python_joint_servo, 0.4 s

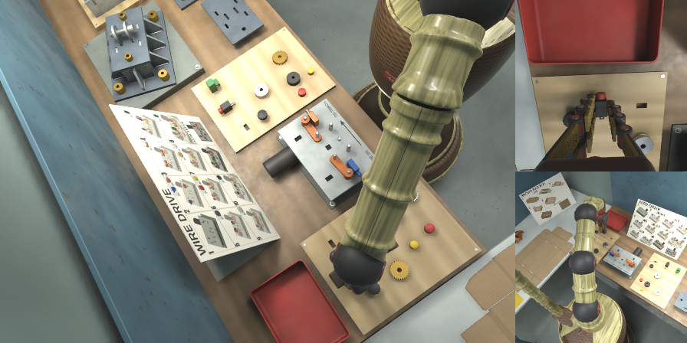R joints -23 42 22 68 0 48 33, 688 281 40, 0 0 -100, -17 -99 0, 19. Torso joints 268. Camera 776 287 1007, -11 -33 -94, -72 68 -15
arm.servo_j([-0.401, 0.737, 0.376, 1.179, 0.004, 0.843, 0.568])
arm.gripper.move(0.019)
torso.move(0.268)

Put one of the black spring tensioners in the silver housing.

arm.servo_j([-0.355, 0.560, 0.417, 1.340, 0.006, 0.820, 0.521])
arm.gripper.move(0.010)
